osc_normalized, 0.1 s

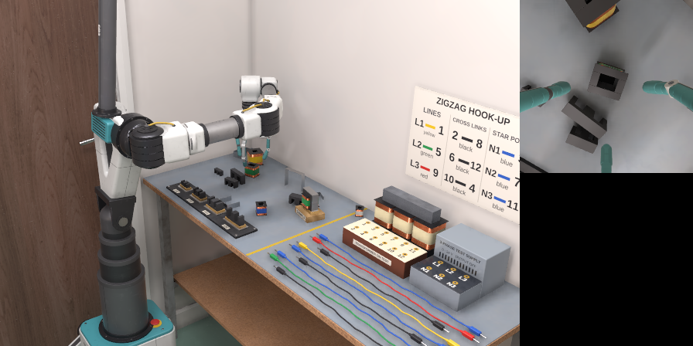R 599 87 885, 0 1 -100, 16 -99 -1, 102, tips 0 -57 200, 50 29 200, -50 29 200. Base. Camera -622 -1761 1837, 51 75 -42, 82 -57 0

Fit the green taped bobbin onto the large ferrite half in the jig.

[0.028, -0.004, -0.029, -0.003, 0.001, 0.063, -0.17, 0.000, 0.000, 0.000, 0.000, 0.000, 0.000, 0.000, 0.000, 0.000, 0.000, 0.000, 0.000]
